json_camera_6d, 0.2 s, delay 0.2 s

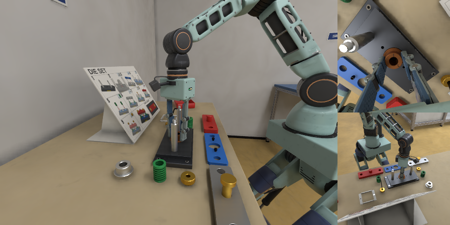R 28 68 516, 1 95 30, -77 -18 61, 37. Base. Camera 272, -1 -95 -30
{"arm": {"position": [0.028, 0.068, 0.516], "rotation": [-0.637, 0.238, -0.733, -0.771, -0.179, 0.611], "gripper": 0.037}, "base": [0.000, 0.000, 0.000]}

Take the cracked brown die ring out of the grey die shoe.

{"arm": {"position": [-0.003, 0.039, 0.527], "rotation": [-0.797, 0.185, -0.575, -0.604, -0.234, 0.762], "gripper": 0.000}, "base": [0.000, 0.000, 0.000]}
